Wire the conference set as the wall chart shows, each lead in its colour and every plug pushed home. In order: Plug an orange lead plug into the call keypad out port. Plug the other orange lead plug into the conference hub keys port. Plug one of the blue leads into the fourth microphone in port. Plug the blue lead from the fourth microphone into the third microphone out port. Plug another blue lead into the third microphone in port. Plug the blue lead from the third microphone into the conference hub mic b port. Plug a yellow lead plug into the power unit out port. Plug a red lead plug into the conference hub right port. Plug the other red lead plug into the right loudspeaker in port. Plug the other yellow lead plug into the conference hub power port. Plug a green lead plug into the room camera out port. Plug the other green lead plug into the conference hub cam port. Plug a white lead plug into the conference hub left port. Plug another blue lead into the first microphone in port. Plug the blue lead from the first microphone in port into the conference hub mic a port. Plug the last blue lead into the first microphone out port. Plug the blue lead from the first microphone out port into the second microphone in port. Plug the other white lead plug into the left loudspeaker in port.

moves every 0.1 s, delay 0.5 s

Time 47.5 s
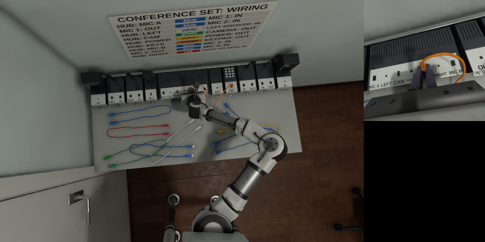C582 R509820333493580559599500512009e580727256

hold
R501500500
R501498498
R501492494
R501483489
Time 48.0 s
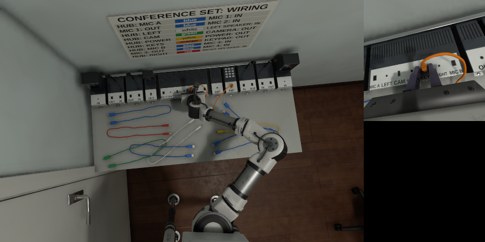C582 R509820333493580559599500512022e580727256

R502474485e504475490
R502467483e506470486
R502463481498501502500e516483480
R504466479495502506500e522490475
R507473478492504511500e524495472
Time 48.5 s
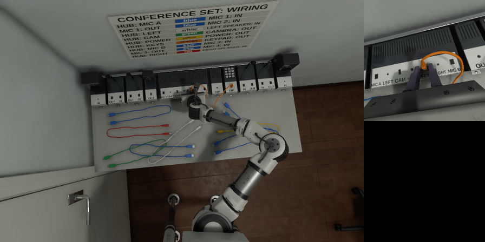C582 R510816330493580560599500512022e582724254

R510482476488507516500e529509469
R514490474484509519509e531515466
R518496473483510520500e529514464
R521500472482510520500
